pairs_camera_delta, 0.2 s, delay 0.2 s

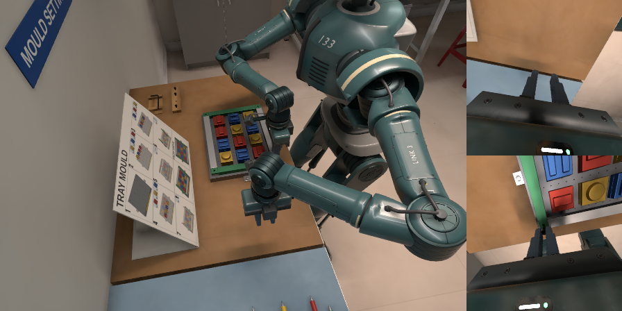R 137 -16 983, 6 64 76, -16 -75 64, 8. L 83 166 792, 6 65 76, 99 -16 5, 26. Base. Camera 832, -6 -65 -76

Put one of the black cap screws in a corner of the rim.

R: position x=+2 y=+9 z=+8 rotation rx=-0.3 ry=+0.2 rz=+0.0 grip=-8 | L: position x=+0 y=+0 z=+0 | base forward=+0 left=+0 turn_left=+0.0
